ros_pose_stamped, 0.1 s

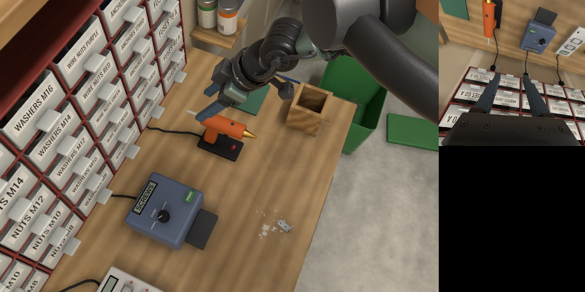R 246 -536 403, 40 -32 -86, 58 82 -4, 50. Camera 374 -124 1025, -17 -44 -88, -94 35 0
pose: {position: {x: 0.2458, y: -0.5364, z: 0.4028}, orientation: {x: 0.287, y: 0.920, z: -0.099, w: 0.250}}
gripper: {position: 0.0500}

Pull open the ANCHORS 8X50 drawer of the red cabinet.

pose: {position: {x: 0.2746, y: -0.5575, z: 0.3801}, orientation: {x: 0.333, y: 0.888, z: -0.120, w: 0.295}}
